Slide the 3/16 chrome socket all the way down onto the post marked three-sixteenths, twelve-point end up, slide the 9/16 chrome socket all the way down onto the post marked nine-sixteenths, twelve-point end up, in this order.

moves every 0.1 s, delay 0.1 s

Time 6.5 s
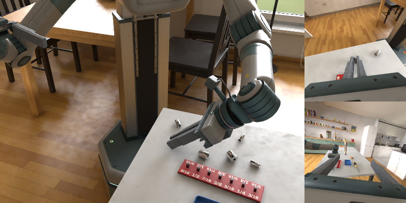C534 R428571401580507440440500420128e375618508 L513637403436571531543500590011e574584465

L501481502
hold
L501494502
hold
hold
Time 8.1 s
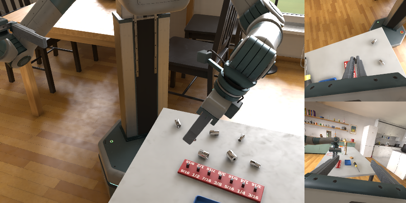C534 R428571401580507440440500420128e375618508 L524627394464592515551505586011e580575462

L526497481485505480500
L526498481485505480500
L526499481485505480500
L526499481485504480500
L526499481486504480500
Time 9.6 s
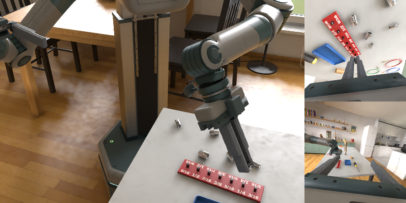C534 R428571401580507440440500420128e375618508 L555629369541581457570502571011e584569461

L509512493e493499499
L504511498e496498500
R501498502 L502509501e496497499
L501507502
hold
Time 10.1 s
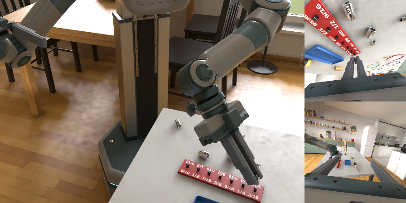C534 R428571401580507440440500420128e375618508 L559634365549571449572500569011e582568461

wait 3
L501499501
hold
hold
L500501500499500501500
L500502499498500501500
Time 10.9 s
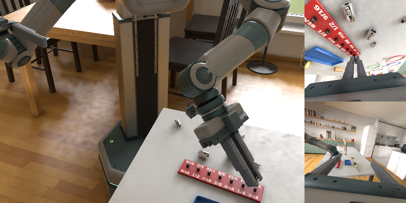C534 R428571401580507440440500420128e375618508 L559635365549571450572499570011e582568461

L501502499
L501501500
L501501501
L501501501
L501501501
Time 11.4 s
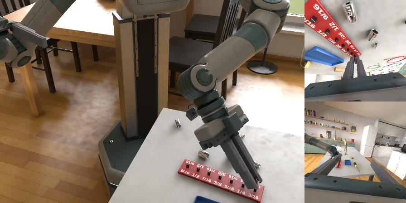C534 R428571401580507440440500420128e375618508 L559636365549571449572501570011e582569461

L500501501
L500502501
hold
hold
L501502501
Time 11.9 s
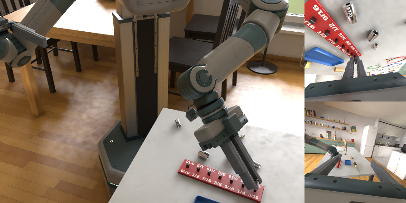C534 R428571401580507440440500420128e375618508 L559637365549571449572501570011e581569461

hold
hold
L500500502
L500501501
L500502501
hold
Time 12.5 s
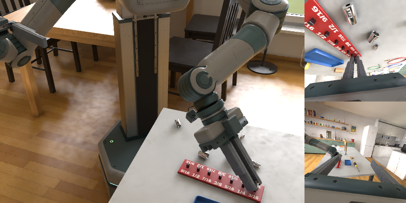C534 R428571401580507440440500420128e375618508 L559638365549571449572501570011e581570461

hold
L501500502500500500510
L501500502500500500507
hold
L501499501
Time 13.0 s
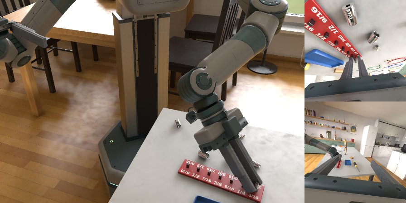C534 R428571401580507440440500420128e375618508 L559639365549571449572501570018e581570461

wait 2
L499495503
L497491505
L495484507
L493478510500501500500
L493470517502504501500
L493466524504509503500
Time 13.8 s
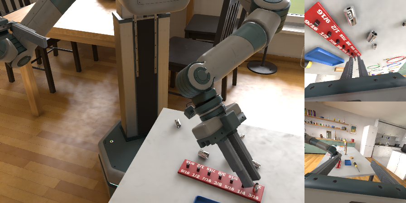C534 R428571401580507440440500420128e375618508 L558636366549571449572501569018e583568461

L494467534507514504500
L493473543510518505507
L492482549511520506500
L491492552512522507506e547493517
L491504551512522507500e543501519
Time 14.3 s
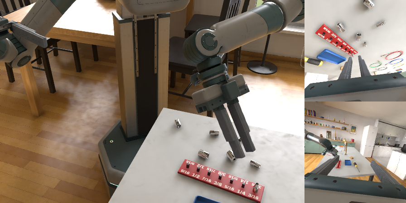C534 R428571401580507440440500420128e375618508 L554624377537576447582500557025e599560464

L492514547511520506506
L494519533508514505500
L497520518505508503500
L499517507
L500513503
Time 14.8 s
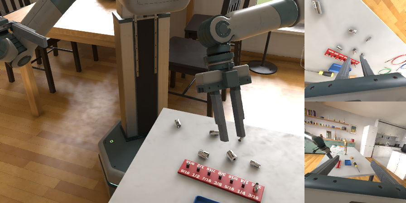C534 R428571401580507440440500420128e375618508 L551628395517586451594501534037e613561470

L500508501
L501505501
hold
hold
hold
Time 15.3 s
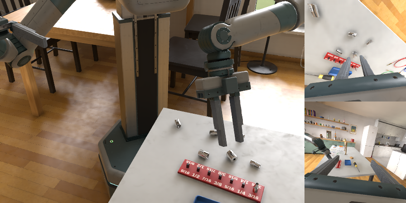C534 R428571401580507440440500420128e375618508 L551632395516586452595500533037e613563471

hold
hold
L500505500500500500494
L500511498
L500516498
L501518498
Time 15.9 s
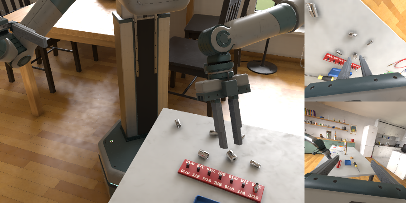C534 R428571401580507440440500420128e375618508 L551634394516586452595500533031e612564471

L501516499
L502513499500500500500
L501508500
L501505500
hold
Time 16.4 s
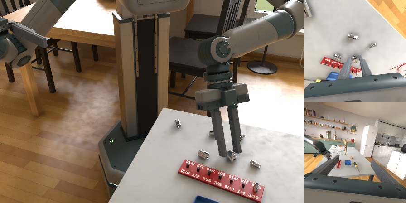C534 R428571401580507440440500420128e375618508 L551640393516587453595500533031e611568471

hold
hold
L500499502500500500469
hold
hold
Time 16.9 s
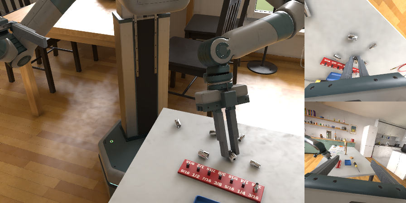C534 R428571401580507440440500420128e375618508 L551641393516587453595500533019e611568471

L501499501
L501496501
L501492501
L501485501
L501479501
L500475501
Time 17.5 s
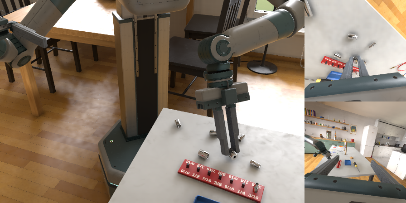C534 R428571401580507440440500420128e375618508 L551638393516587453595500533018e611567471

L500476501
L500481501
L501488501
hold
hold
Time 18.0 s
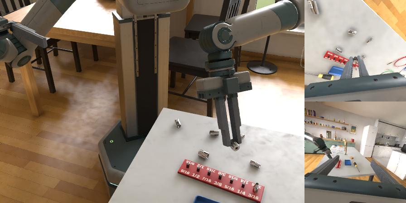C534 R428571401580507440440500420128e375618508 L551631393516587453595500533018e612562470

hold
hold
L498495501500497503500
L496492501501494506500
L494490500502490511500
L492490500502487514500
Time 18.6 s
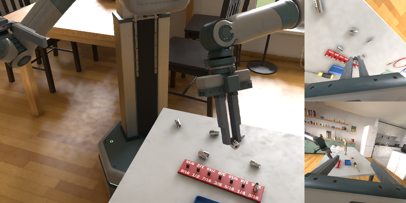C534 R428571401580507440440500420128e375618508 L551629393515588454593503536018e612562470

L491492499502485517500
L490493499502484518500
L489495499503484519500
L489495499503484519500
L489496499502484519500
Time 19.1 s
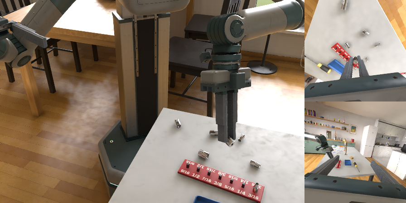C534 R428571401580507440440500420128e375618508 L547627393503591459580522555018e613565471

L489496499502483519500e501518506
L489496499502483519500
L489496499503483519500
L489496499503483519500
L489496498503484519500
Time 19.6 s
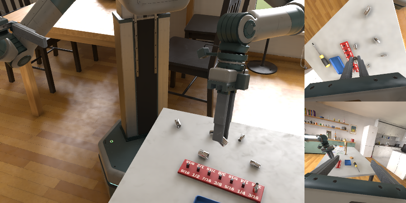C534 R428571401580507440440500420128e375618508 L542626392490592461560537571018e614571474

L490496498502484519500
L490496498502483519500
L489497498502483519500
L489497497502483519500
L489497497503484519500
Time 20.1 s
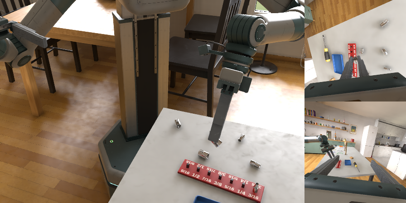C534 R428571401580507440440500420128e375618508 L537625390474588460528546584018e615578477

L489497497503484519500
L490498497503483519500
L490498497502483519500
L490498497502483519500
L490498497502483519500
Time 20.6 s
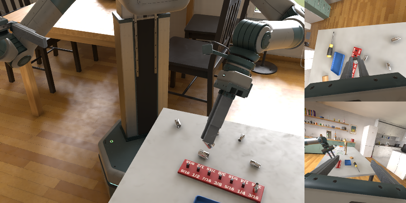C534 R428571401580507440440500420128e375618508 L533624389461581456495546589018e614586480

L490499497503483519500
L490499497503484519500
L491499496502484519500
L491499496502483519500
L491499496502483519500
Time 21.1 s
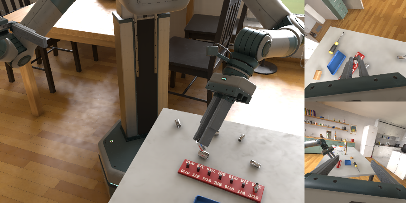C534 R428571401580507440440500420128e375618508 L529624387452571449464537586018e613595485

L491500496502483519500
L491500496502483519500
L491500496502483519500
L491500496503484519500
L492501496503484519500
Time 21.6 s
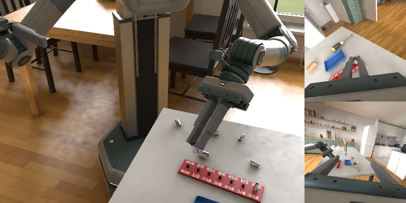C534 R428571401580507440440500420128e375618508 L525625385448560440437521575018e609606491

L493506496503483519500
L493511497502484518500
L495513498501488513500
L498514499
L499512500
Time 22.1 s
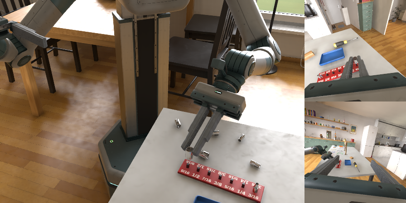C534 R428571401580507440440500420128e375618508 L522628383448550431421502561018e601618498

L500509501
L501507502
L501504502
hold
hold
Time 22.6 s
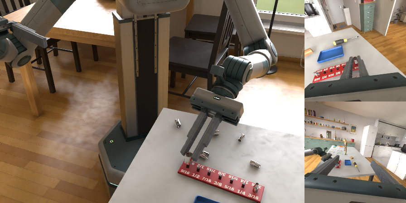C534 R428571401580507440440500420128e375618508 L522632383448550430420501560018e599621501

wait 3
L500500500500499500500
L500501500
L500502500
hold
L501501501
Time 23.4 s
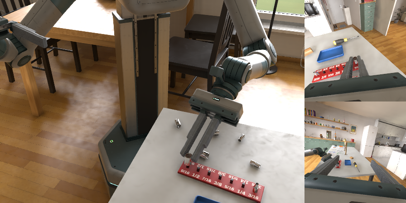C534 R428571401580507440440500420128e375618508 L522633383449550430420501559018e598621501

L501501501
L500502501
L500502501
L500502501
hold
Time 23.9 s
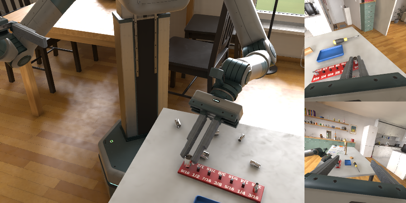C534 R428571401580507440440500420128e375618508 L522634383449550430419501559018e598621501

L500502501
hold
hold
hold
L501501502
L501503502
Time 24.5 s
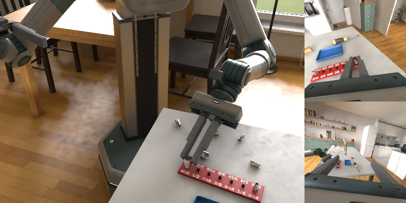C534 R428571401580507440440500420128e375618508 L522635383449550430419501559018e598621501

L501505501
L501504501
hold
L500501501500500500510
L500500501500500500504
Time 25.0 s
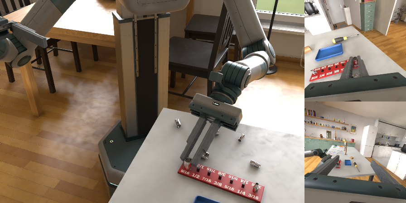C534 R428571401580507440440500420128e375618508 L522636383449550430420501559018e598622502

hold
hold
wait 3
L502496503
L504492506
L507487509
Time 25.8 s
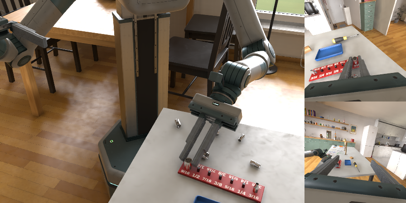C534 R428571401580507440440500420128e375618508 L522636383449550430420500559022e598622502

L509481513
L510472515
L511463516500500500500
L512457517
L512454517500500500538
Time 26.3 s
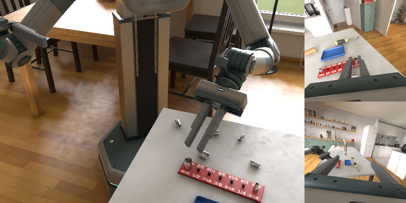C534 R428571401580507440440500420128e375618508 L526627388449550430419501559022e602621503

L512454517
L512456516
L509468513
L505481508
hold
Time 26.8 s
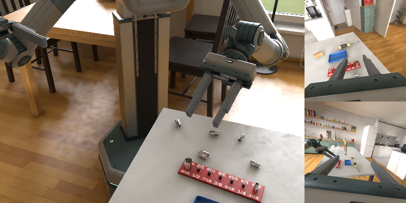C534 R428571401580507440440500420128e376618508 L530611393449550430419501559060e608616502

hold
hold
hold
hold
hold
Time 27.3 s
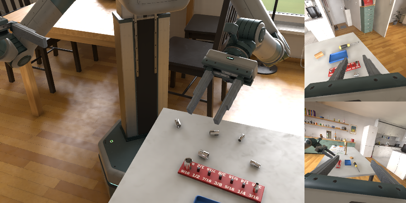C534 R428571401580507440440500420128e375618508 L530610394449550430419500559060e609616501

hold
hold
hold
hold
hold
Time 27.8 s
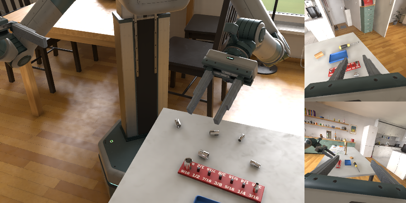C534 R428571401580507440440500420128e375618508 L530610394449550430419501559060e609616501

done
